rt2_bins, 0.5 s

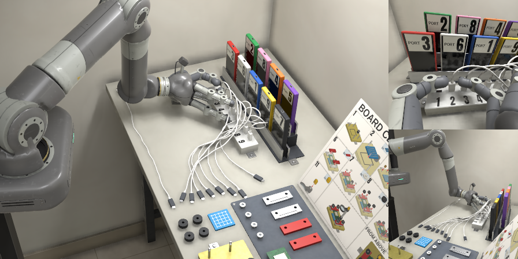R 583 477 67, 97 15 -18, 15 -99 2, 18, tips 0 -22 158, 30 125 157, 0 19 160, -30 125 157. Base. Camera 361 -1024 1251, 7 74 -67, 100 -9 1

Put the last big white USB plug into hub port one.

0 114 125 131 129 130 127 231 128 129 128 128 128 128 128 127 128 128 128 128 128 128 128
